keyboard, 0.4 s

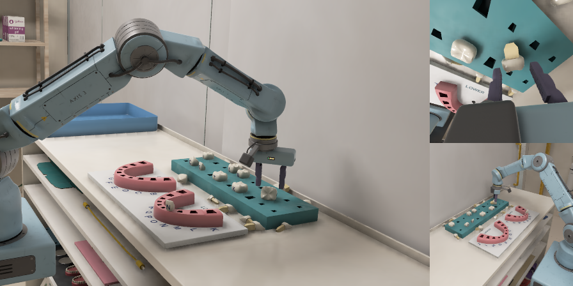R 135 393 1267, 4 99 10, 96 -1 -26, 45. Base. Camera 471, 1 23 97, 100 -6 0

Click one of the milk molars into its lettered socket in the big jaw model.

> a7 r1 s24 i21 l6
